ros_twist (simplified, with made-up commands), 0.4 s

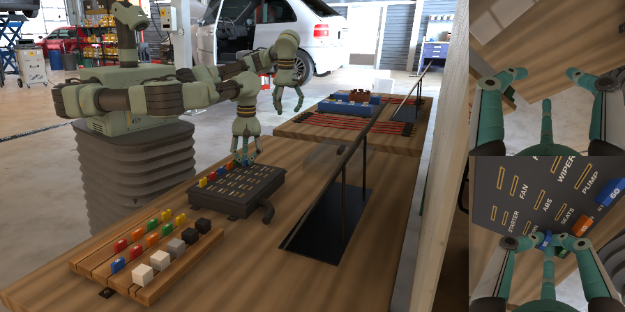R 421 156 927, 0 0 -100, -98 -21 0, 7, tips 0 -13 146, 7 8 144, -5 8 144. L 360 441 1041, 0 0 -100, 24 -97 0, 71, tips 0 43 146, 37 -22 146, -37 -22 146. Base. Camera 1135 -645 1334, -65 68 -34, 72 69 -1

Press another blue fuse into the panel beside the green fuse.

right_twist: {linear: {x: 0.001, y: 0.001, z: 0.021}, angular: {x: 0.00, y: 0.00, z: 0.00}}
right_gripper: {position: 0.010}
right_thumb: {thumb_x: 0.000, thumb_y: -0.007, thumb_z: 0.000}
right_index: {index_x: 0.006, index_y: 0.003, index_z: 0.000}
right_middle: {middle_x: -0.004, middle_y: 0.001, middle_z: 0.001}
left_twist: {linear: {x: 0.000, y: 0.000, z: 0.000}, angular: {x: 0.00, y: 0.00, z: 0.00}}
left_gripper: {position: 0.071}
left_thumb: {thumb_x: 0.000, thumb_y: 0.000, thumb_z: 0.000}
left_index: {index_x: 0.000, index_y: 0.000, index_z: 0.000}
left_middle: {middle_x: 0.000, middle_y: 0.000, middle_z: 0.000}
cmd_vel: {linear: {x: 0.000, y: 0.000}, angular: {z: 0.000}}
